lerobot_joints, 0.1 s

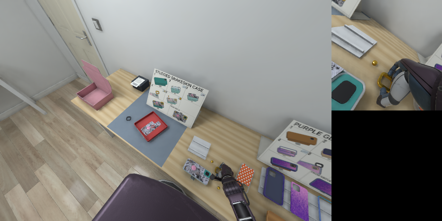R joints 1 31 -41 87 -3 -37 58, 389 -146 0, 1 14 -99, 100 -3 1, 21, tips 14 15 91, 14 61 91, 6 37 58, -8 34 52, -18 33 47. Torso joints 858. Base. Camera 111 39 771, 49 34 -80, 56 -83 0
{"j1.pos": 0.6, "j2.pos": 31.0, "j3.pos": -41.3, "j4.pos": 87.4, "j5.pos": -3.0, "j6.pos": -36.7, "j7.pos": 57.8, "grip.pos": 26, "thumb_x.pos": 13.8, "thumb_y.pos": 15.4, "thumb_z.pos": 90.7, "index_x.pos": 13.8, "index_y.pos": 61.1, "index_z.pos": 91.0, "middle_x.pos": 5.5, "middle_y.pos": 36.8, "middle_z.pos": 57.8, "ring_x.pos": -8.2, "ring_y.pos": 33.5, "ring_z.pos": 51.7, "little_x.pos": -17.9, "little_y.pos": 33.4, "little_z.pos": 46.7, "t1.pos": 858.3, "forward.pos": 0.0, "left.pos": 0.0, "turn_left.pos": 0.0}

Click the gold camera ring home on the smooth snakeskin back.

{"j1.pos": 0.6, "j2.pos": 31.3, "j3.pos": -41.3, "j4.pos": 88.3, "j5.pos": -2.6, "j6.pos": -37.3, "j7.pos": 57.7, "grip.pos": 8, "thumb_x.pos": 14.4, "thumb_y.pos": 21.8, "thumb_z.pos": 89.5, "index_x.pos": 14.7, "index_y.pos": 54.6, "index_z.pos": 89.3, "middle_x.pos": 5.6, "middle_y.pos": 36.8, "middle_z.pos": 56.1, "ring_x.pos": -8.2, "ring_y.pos": 33.5, "ring_z.pos": 49.7, "little_x.pos": -17.2, "little_y.pos": 33.4, "little_z.pos": 45.5, "t1.pos": 858.3, "forward.pos": -0.1, "left.pos": -0.1, "turn_left.pos": 0.0}
